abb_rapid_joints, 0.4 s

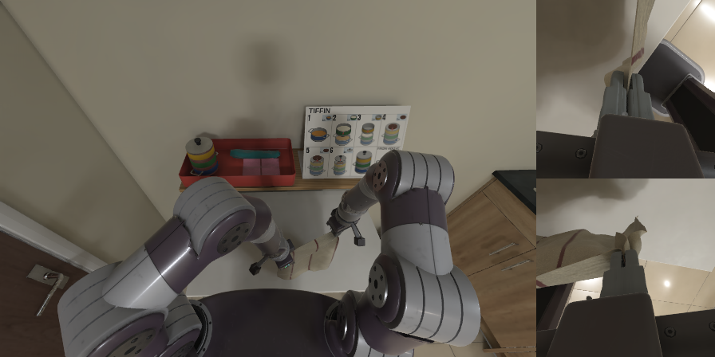R joints 12 8 50 100 -1 16 -36, 378 -261 310, 8 -2 -100, 42 -91 6, 2. L joints -48 1 58 104 -29 0 12, 284 -58 309, 19 -21 -96, -90 -43 -9, 6. Torso joints 889. Base. Head 0 48. Camera 20 -1 1013, 67 0 -74, 0 -100 0
T_ROB_R: MoveAbsJ [12.4,8.1,50.4,100.5,-1.4,16.1,-36.1], vmax, fine, tool0;
T_ROB_R: g_MoveTo 1.9;
T_ROB_L: MoveAbsJ [-47.8,1.1,58.3,103.9,-28.8,0.1,11.5], vmax, fine, tool0;
T_ROB_L: g_MoveTo 6.1;
Set_torso [889.1];
Set_base [0.0,0.0,0.0];
Set_head [-0.1,48.0];

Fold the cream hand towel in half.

T_ROB_R: MoveAbsJ [11.3,11.5,52.7,98.5,-3.4,12.2,-32.9], vmax, fine, tool0;
T_ROB_R: g_MoveTo 0.0;
T_ROB_L: MoveAbsJ [-47.7,-1.4,69.5,95.3,-28.7,-0.1,11.3], vmax, fine, tool0;
T_ROB_L: g_MoveTo 0.2;
